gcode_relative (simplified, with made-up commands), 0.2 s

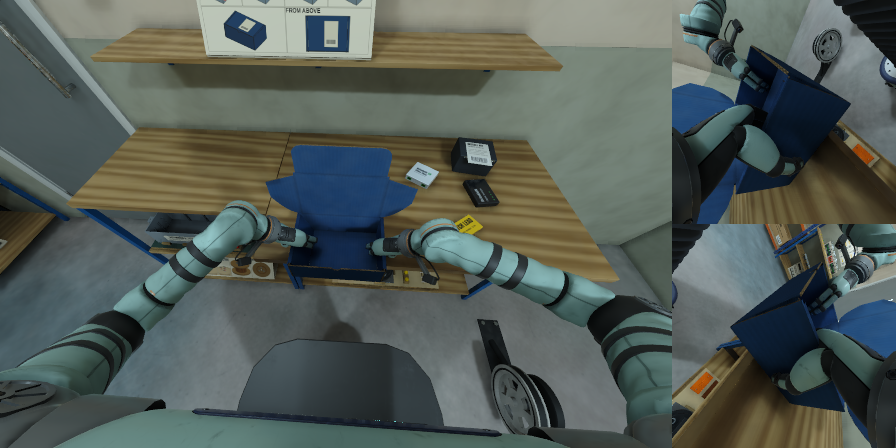R 420 -97 801, 34 -2 -94, 8 100 1, 4, tips 10 31 103, 17 47 104, 4 49 104. L 427 124 815, 34 -1 -94, 0 100 0, 34, tips 13 -18 104, 18 -65 106, 4 -64 105. Base. Head 3 49. Camera 128 4 1364, 56 4 -83, 6 -100 -1

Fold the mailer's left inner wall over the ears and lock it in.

T1 G91 G1 X0.0 Y0.0 Z0.0 A0.0 B0.0 C0.0 S0.0
T2 G91 G1 X0.2 Y4.9 Z0.1 A0.0 B0.0 C0.0 S15.3
T2 M100 (thumb) 0.0 -2.3 -0.1
T2 M100 (index) 0.1 2.0 -0.3
T2 M100 (middle) 0.0 2.1 -0.1
